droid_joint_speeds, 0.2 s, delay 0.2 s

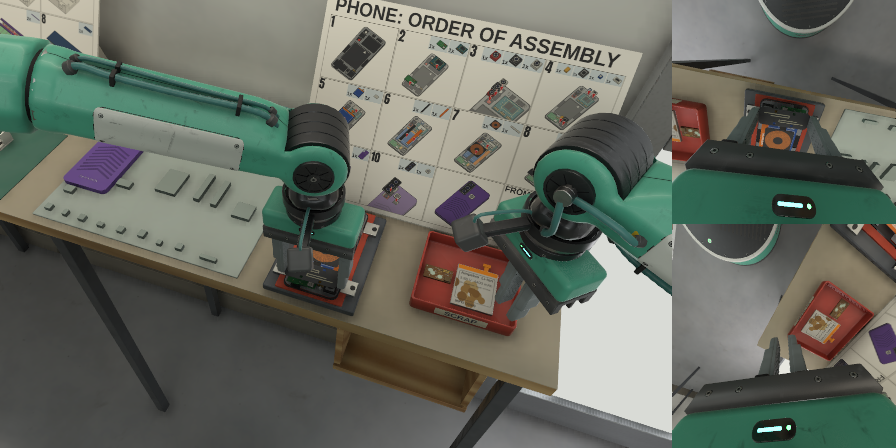R joints 127 82 -112 129 -77 98 -66, 401 -393 110, 0 0 -100, 92 39 0, 13. L joints 108 -5 -104 89 109 -75 72, 479 -164 44, -1 0 -100, 28 96 0, 72. Torso joints 528. Camera 97 -178 594, 64 -2 -77, 2 -100 5

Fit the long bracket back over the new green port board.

[0.00, 0.00, 0.00, 0.00, 0.00, 0.00, 0.00, 0.88, 0.02, -0.04, -0.09, -0.02, 0.02, 0.08, -0.10, 0.43, -0.001]
